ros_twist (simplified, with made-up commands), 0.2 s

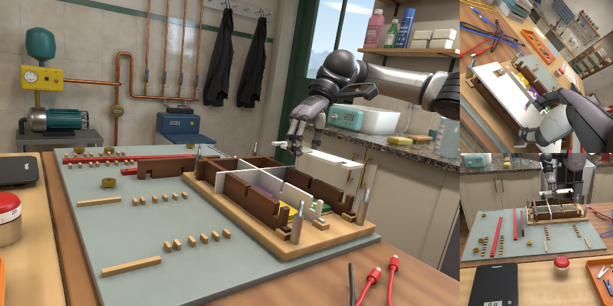R 492 -253 124, -2 6 -100, 100 4 -2, 39, tips 13 13 105, 19 65 105, 5 65 106, -9 36 47. Base. Camera 979 177 261, -55 -80 -25, -83 54 12

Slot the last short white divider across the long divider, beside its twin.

twist: {linear: {x: 0.000, y: -0.020, z: -0.065}, angular: {x: 0.01, y: -0.03, z: -0.03}}
gripper: {position: 0.024}
thumb: {thumb_x: 0.000, thumb_y: 0.000, thumb_z: 0.000}
index: {index_x: 0.000, index_y: 0.000, index_z: 0.000}
middle: {middle_x: 0.000, middle_y: 0.000, middle_z: 0.000}
ring: {ring_x: 0.000, ring_y: 0.000, ring_z: 0.000}
cmd_vel: {linear: {x: 0.000, y: 0.000}, angular: {z: 0.00}}
